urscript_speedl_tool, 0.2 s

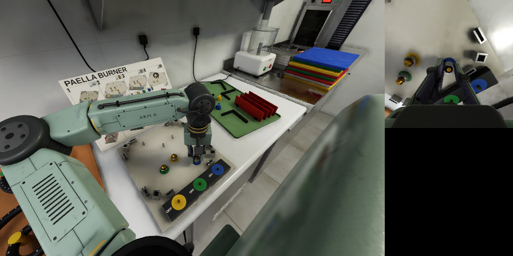R 16 442 318, 0 100 0, 100 0 1, 23. Base. Head -40 43. Camera 488, 0 68 73, 100 0 0

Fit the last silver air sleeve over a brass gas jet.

speedl(in_tool([-0.001, 0.000, 0.036, 0.00, 0.00, 0.00]), a=5)
rq_move(255)
set_base([0.000, 0.000, 0.00])
set_head([0.00, 0.00])
